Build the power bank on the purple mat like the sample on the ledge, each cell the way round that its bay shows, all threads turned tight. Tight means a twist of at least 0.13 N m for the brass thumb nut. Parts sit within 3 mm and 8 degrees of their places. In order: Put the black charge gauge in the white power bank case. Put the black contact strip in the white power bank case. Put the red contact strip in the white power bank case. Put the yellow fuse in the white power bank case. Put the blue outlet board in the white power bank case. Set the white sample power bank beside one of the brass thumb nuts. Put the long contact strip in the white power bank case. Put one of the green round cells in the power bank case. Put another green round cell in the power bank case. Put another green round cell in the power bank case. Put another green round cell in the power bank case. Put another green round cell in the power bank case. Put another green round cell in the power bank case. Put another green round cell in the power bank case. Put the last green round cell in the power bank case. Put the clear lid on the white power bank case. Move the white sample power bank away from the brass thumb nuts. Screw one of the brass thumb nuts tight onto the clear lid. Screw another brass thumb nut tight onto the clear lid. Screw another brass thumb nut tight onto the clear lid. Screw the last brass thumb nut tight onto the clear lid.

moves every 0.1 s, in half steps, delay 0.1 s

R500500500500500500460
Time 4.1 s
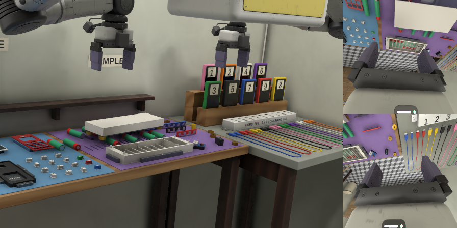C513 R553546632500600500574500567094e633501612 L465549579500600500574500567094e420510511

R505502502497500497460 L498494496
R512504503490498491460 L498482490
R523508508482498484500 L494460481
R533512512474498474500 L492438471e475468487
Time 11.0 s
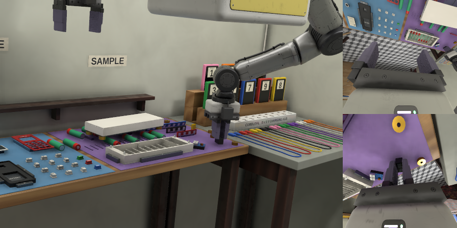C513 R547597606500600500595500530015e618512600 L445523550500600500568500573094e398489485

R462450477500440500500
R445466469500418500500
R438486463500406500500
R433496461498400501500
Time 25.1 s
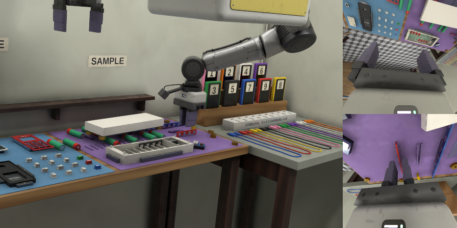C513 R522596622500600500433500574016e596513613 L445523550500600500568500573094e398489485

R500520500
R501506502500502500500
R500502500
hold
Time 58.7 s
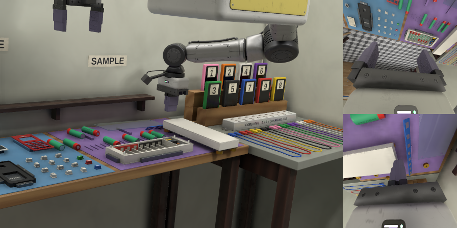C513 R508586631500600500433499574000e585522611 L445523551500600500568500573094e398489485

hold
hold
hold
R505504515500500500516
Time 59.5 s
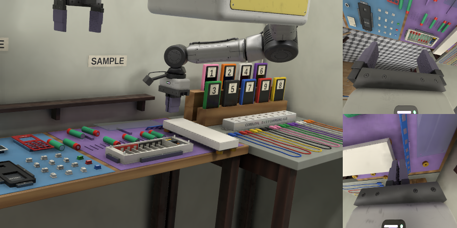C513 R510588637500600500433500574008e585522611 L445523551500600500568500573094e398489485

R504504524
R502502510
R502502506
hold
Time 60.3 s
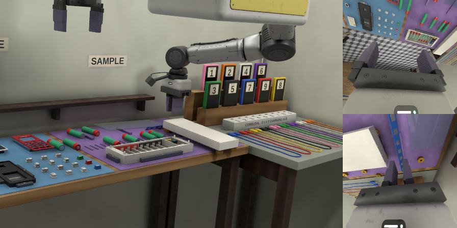C513 R511590643500600500433500574016e583521612 L445523551500600500568500573094e398489485

R481528480
R478538479
R483540486
R493534494
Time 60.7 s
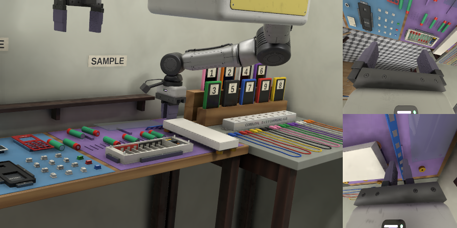C513 R507596639500600500433500574016e580525610 L445523550500600500568500573094e398489485

R499524498
R502514499
R498506501
R497500503
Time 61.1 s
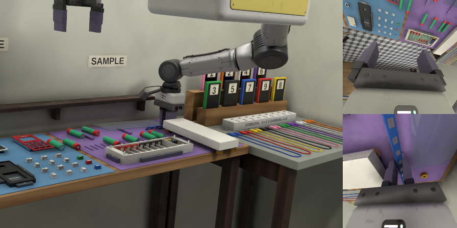C513 R507601639500600500433500574016e578527609 L445523551500600500568500573094e398489485

R495498504
R497498503
R497496503
R497496503
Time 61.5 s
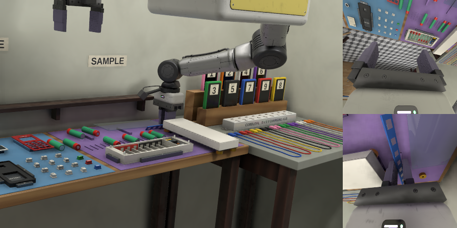C513 R506600640500600500433500574016e577527609 L445523551500600500568500573094e398489485

R499498503500500500484
hold
hold
hold
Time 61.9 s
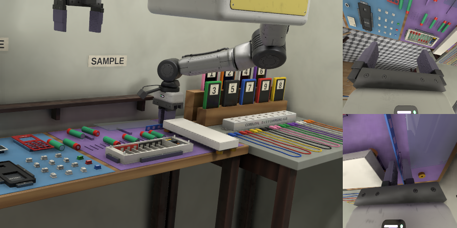C513 R505600640500600500433500574015e576527609 L445523551500600500568500573094e398489485

hold
hold
hold
hold
R500486500
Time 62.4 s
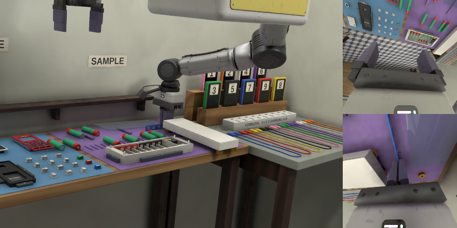C513 R505600640500600500433500574002e576527609 L445523551500600500568500573094e398489485

R499470498
R499444483
R496430460
R494436426
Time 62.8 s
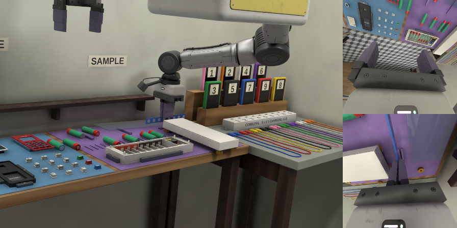C513 R505593638500600500433500574002e579525610 L445523551500600500568500573094e398489485

R492458395
R490480376
R489494374
R489500374
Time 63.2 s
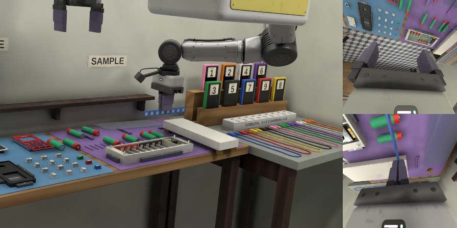C513 R503583615500600500433500574002e584524609 L445523550500600500568500573094e398489485

R489502374
R490502371
R489502374
R488502377
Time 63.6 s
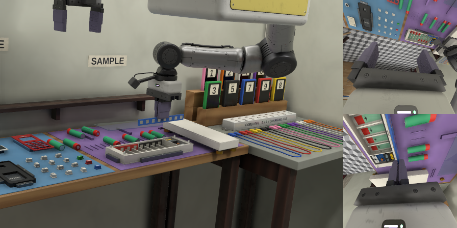C513 R501583591500600500433500574002e582532603 L445523551500600500568500573094e398489485

R490508382
R491516399
R493526418
R495534443
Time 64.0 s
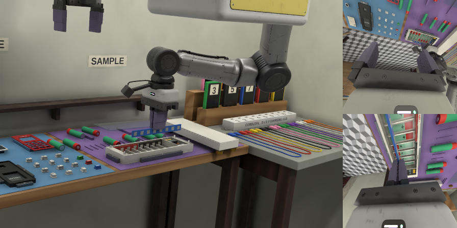C513 R499586564500600500433500574002e576542594 L445523550500600500568500573094e398489485

R498536466
R500528485
R500516496
hold
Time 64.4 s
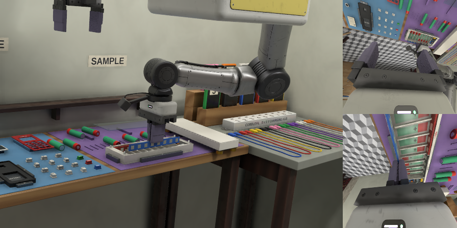C513 R498592558500600500433500574002e574546588 L445523550500600500568500573094e398489485

R500504500
hold
hold
hold
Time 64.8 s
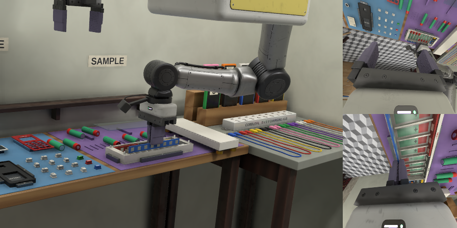C513 R498593558500600500433500574002e574546588 L445523551500600500568500573094e398489485

R498500501
R496502502
R497506503
R499510503
R500510500
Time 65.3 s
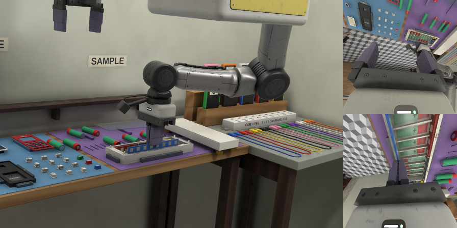C513 R498594558500600500433500574002e574546588 L445523551500600500568500573094e398489485

R501510497
R502512499
R502512499
R502510499
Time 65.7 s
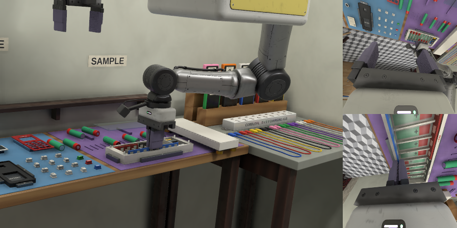C513 R498596558500600500433500574002e574546588 L445523550500600500568500573094e398489485

R500508500
hold
hold
R500502500500500500510
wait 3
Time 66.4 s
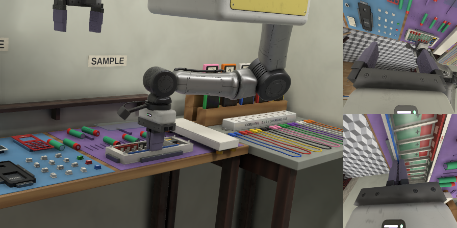C513 R498598558500600500433500574002e574547587 L445523551500600500568500573094e398489485

R500502500
hold
R502498499
R501484502
